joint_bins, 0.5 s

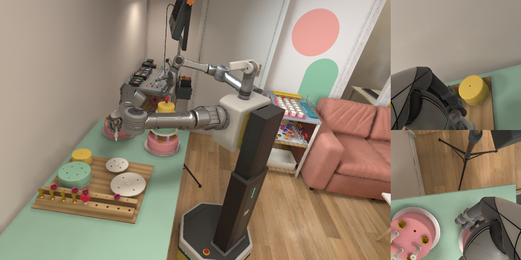R joints 88 36 -67 64 -71 75 -42, 703 72 340, 7 91 -41, -3 -41 -91, 104, tips 9 -10 133, 25 112 135, 6 113 135, -11 113 131. L joints 46 90 -42 110 -124 99 -79, 525 513 218, 1 4 -100, -33 -94 -4, 9, tips 16 -36 134, 26 -61 136, 7 -61 135, -11 -47 60. Torso joints 731. Base. Camera -628 1175 1027, 56 -66 -50, -70 -70 15

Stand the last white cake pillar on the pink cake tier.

128 128 128 128 128 128 128 255 128 128 128 128 128 128 128 128 128 128 128 128 169 73 118 96 107 148 100 0 128 128 128 128 128 128 128 128 128 128 128 128 128 128 128 128
